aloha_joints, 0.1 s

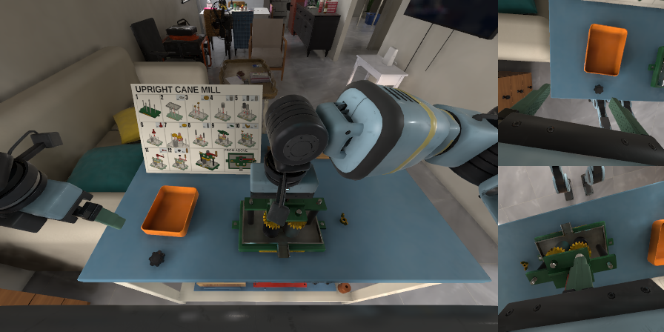R joints 114 25 -84 120 92 -95 -85, 378 -58 158, 1 1 -100, 1 100 1, 0. L joints 117 80 -80 143 93 -92 53, 342 311 185, 16 -2 -99, -18 -98 -1, 110. Torso joints 423. Base. Head 0 48. Camera 184 0 510, 67 0 -74, 0 -100 0
[2.046, 1.395, -1.388, 2.491, 1.617, -1.606, 0.919, 1.00, 1.998, 0.438, -1.467, 2.094, 1.610, -1.657, -1.479, 0.00, 0.423, 0.000, 0.000, 0.000, 0.000, 0.838]

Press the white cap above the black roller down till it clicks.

[2.045, 1.394, -1.388, 2.491, 1.617, -1.606, 0.919, 1.00, 1.996, 0.439, -1.469, 2.095, 1.608, -1.655, -1.479, 0.00, 0.423, 0.000, 0.000, 0.000, 0.000, 0.837]
